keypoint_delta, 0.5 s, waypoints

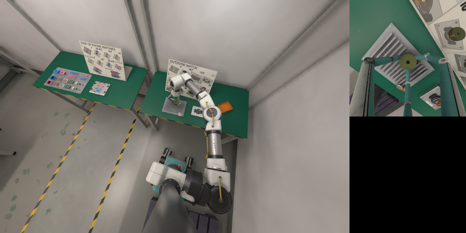R 10 979 526, 0 100 0, 100 0 3, 45, tips 0 -28 198, 26 15 199, -24 14 199. Camera 1764, 0 93 36, 100 0 0

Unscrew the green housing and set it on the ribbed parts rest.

R500504500494501501507501500t500498500i503502500m496502500
